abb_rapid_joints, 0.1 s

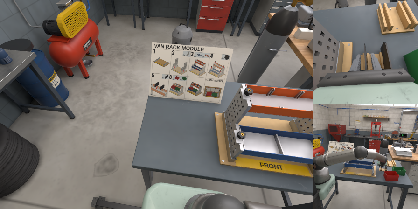R joints 96 67 54 78 -10 33 113, 443 -573 51, 70 0 -72, 0 -100 0, 30. Torso joints 589. Base. Camera 8 161 682, 62 9 -78, 14 -99 0
MoveAbsJ [96.1,67.0,53.6,77.8,-10.4,32.9,113.3], vmax, fine, tool0;
g_MoveTo 30.2;
Set_torso [588.5];
Set_base [0.0,0.0,0.0];

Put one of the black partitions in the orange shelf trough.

MoveAbsJ [95.5,67.5,53.3,77.2,-10.3,32.8,113.1], vmax, fine, tool0;
Set_base [0.0,-0.2,0.0];
